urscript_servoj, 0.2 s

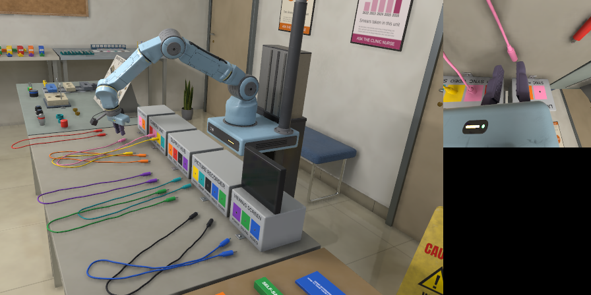R joints -2 57 -20 81 -8 66 121, 613 -119 52, -23 -10 -97, 40 -92 0, 24. Torso joints 558. Base. Camera 1022 1463 630, -48 -80 -37, -87 49 7
servoj([-0.0335, 0.9975, -0.3462, 1.4187, -0.1381, 1.1463, 2.1147])
rq_move(172)
set_torso([0.558])
set_base([0.000, 0.000, 0.0000])

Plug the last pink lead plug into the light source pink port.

servoj([-0.0292, 1.0247, -0.3368, 1.4426, -0.1182, 1.0782, 2.1084])
